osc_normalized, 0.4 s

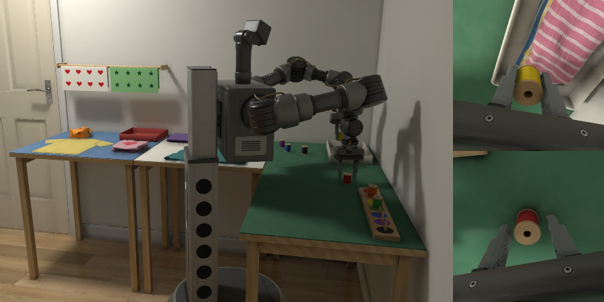R 491 -48 795, 0 0 -100, -98 21 0, 50. L 621 310 873, 0 0 -100, 98 -18 0, 31. Base. Camera -301 -1629 1332, 17 95 -25, 99 -17 1

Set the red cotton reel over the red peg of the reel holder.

[0.007, -0.001, -0.086, 0.000, 0.000, 0.000, 0.10, 0.000, 0.000, 0.000, 0.000, 0.000, 0.000, 0.59, 0.000, 0.000, 0.000]
